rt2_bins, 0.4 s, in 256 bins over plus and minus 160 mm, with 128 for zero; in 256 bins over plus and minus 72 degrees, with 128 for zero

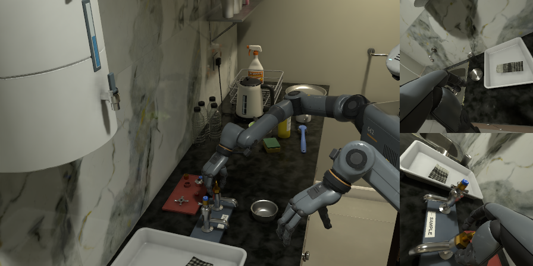R 626 -255 967, 0 -1 -100, 90 43 0, 24, tips 17 18 124, 26 74 125, 6 44 74, -13 40 66. L 523 306 1208, 0 0 -100, -100 0 0, 96, tips 17 13 122, 29 -106 123, 6 -107 125, -18 -107 121. Base. Camera 891 1051 1895, -15 -88 -46, -98 19 -5

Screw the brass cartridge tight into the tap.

0 129 130 128 128 128 198 218 128 133 128 127 120 128 128 128 129 128 128 128 128 128 128 128 128 128 0 128 128 128 128 128 128 128 128 128 128 128 128 128 128 128
